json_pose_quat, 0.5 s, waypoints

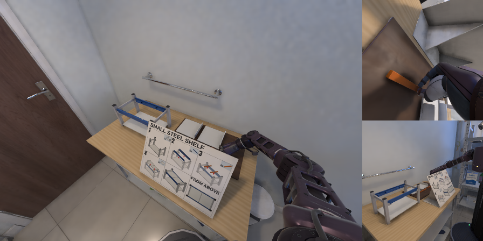R 489 -338 24, 46 18 -87, -37 93 0, 0, tips 11 34 103, 15 45 104, 6 37 57, -8 34 51, -17 33 46. Base. Camera 133 -18 663, 73 -13 -67, -18 -98 0
{"arm": {"position": [0.489, -0.338, 0.024], "rotation": [0.253, -0.181, 0.949, 0.047], "gripper": 0.000, "thumb": [0.011, 0.034, 0.103], "index": [0.015, 0.045, 0.104], "middle": [0.006, 0.037, 0.057], "ring": [-0.008, 0.034, 0.051], "little": [-0.017, 0.033, 0.046]}, "base": [0.000, 0.000, 0.000]}

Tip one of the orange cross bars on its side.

{"arm": {"position": [0.489, -0.338, 0.053], "thumb": [0.013, 0.037, 0.102], "index": [0.014, 0.041, 0.103], "middle": [0.006, 0.038, 0.053], "ring": [-0.008, 0.035, 0.048], "little": [-0.018, 0.034, 0.044]}}
